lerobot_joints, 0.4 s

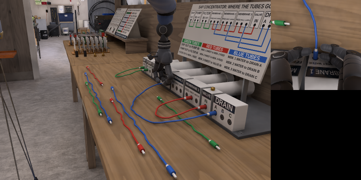R joints 87 49 -109 87 -68 -2 53, 806 -414 38, 1 0 -100, 24 97 0, 23, tips 0 -24 159, 15 22 160, -15 22 160. Torso joints 833. Base. Camera 63 -1278 391, 53 79 -32, 83 -56 0
{"j1.pos": 86.9, "j2.pos": 48.7, "j3.pos": -108.5, "j4.pos": 87.2, "j5.pos": -68.4, "j6.pos": -1.9, "j7.pos": 52.6, "grip.pos": 15, "thumb_x.pos": 0.0, "thumb_y.pos": -23.6, "thumb_z.pos": 158.7, "index_x.pos": 15.2, "index_y.pos": 22.0, "index_z.pos": 159.8, "middle_x.pos": -15.2, "middle_y.pos": 21.9, "middle_z.pos": 160.1, "t1.pos": 832.9, "forward.pos": 0.0, "left.pos": 0.0, "turn_left.pos": 0.0}

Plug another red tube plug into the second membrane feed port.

{"j1.pos": 89.3, "j2.pos": 51.8, "j3.pos": -105.8, "j4.pos": 96.2, "j5.pos": -73.7, "j6.pos": -2.7, "j7.pos": 69.3, "grip.pos": 15, "thumb_x.pos": 0.0, "thumb_y.pos": -23.4, "thumb_z.pos": 158.6, "index_x.pos": 15.2, "index_y.pos": 22.6, "index_z.pos": 160.0, "middle_x.pos": -15.2, "middle_y.pos": 21.7, "middle_z.pos": 159.9, "t1.pos": 830.8, "forward.pos": 0.2, "left.pos": -0.1, "turn_left.pos": 0.0}
